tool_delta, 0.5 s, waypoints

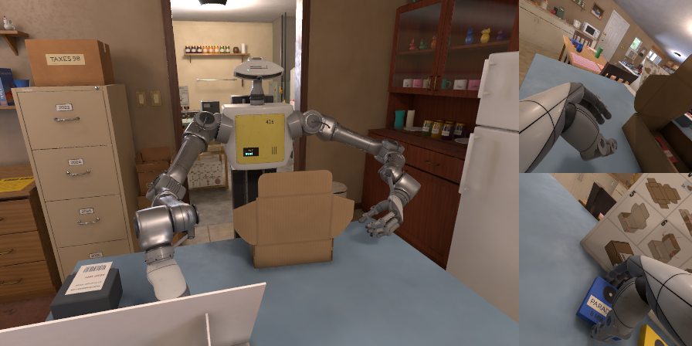R -185 526 537, 0 100 -1, 49 -1 -87, 75, tips 11 7 134, 25 98 135, 6 98 135, -12 98 131. L 337 459 872, -90 43 -12, -13 0 99, 35, tips 14 -25 134, 25 -77 135, 6 -76 135, -11 -77 131. Base. Camera 542, -1 31 95, 100 2 0

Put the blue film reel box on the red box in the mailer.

R500493472501500500485t500522498i499488500m500492500r500497500 L500500500500500500499t500500500i500500501m500500500r500501500 B500500500
